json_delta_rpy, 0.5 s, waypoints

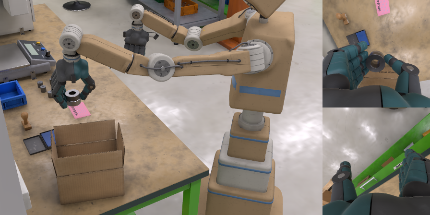R 661 -241 67, 0 0 -100, 0 100 0, 156, tips 0 -96 181, 43 93 184, 14 93 184, -14 93 184, -43 93 184. L 702 465 246, 14 -13 -98, -88 -47 -6, 47, tips 0 37 179, 43 -35 183, 14 -35 183, -14 -36 183, -43 -35 183. Camera 50 1686 1089, 20 -81 -55, -97 -25 2

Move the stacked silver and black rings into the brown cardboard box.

{"right": {"position": {"x": 0.2, "y": -0.6, "z": -0.2}}, "left": {"position": {"x": -72.8, "y": 152.1, "z": 30.6}, "rotation": {"roll": 1.0, "pitch": -1.8, "yaw": 12.3}, "grip": 0.21, "thumb": {"thumb_x": 0.0, "thumb_y": -20.6, "thumb_z": -5.4}, "index": {"index_x": 0.0, "index_y": 9.5, "index_z": -2.0}, "middle": {"middle_x": 0.0, "middle_y": 9.5, "middle_z": -2.0}, "ring": {"ring_x": 0.0, "ring_y": 10.7, "ring_z": -2.2}, "little": {"little_x": 0.0, "little_y": 8.8, "little_z": -2.1}}}
